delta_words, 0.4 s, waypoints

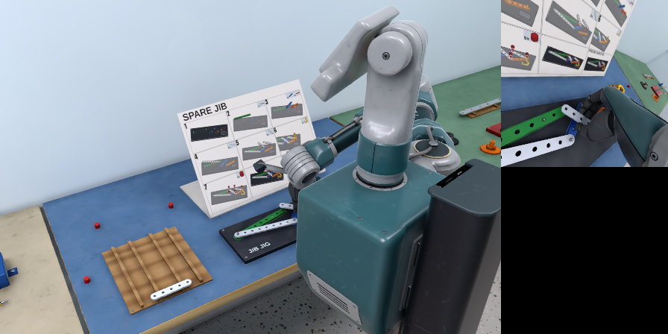R 113 776 1044, 0 100 1, 24 -1 97, 14, tips 15 32 124, 24 61 125, 7 61 125, -10 41 59, -21 41 53. Base. Camera 1615, -1 53 85, 100 2 0

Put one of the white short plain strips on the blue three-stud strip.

R left 2 down 6 tipaway 0 close 14t501506498i500496499m500497499r500500500l500500500 B500499499
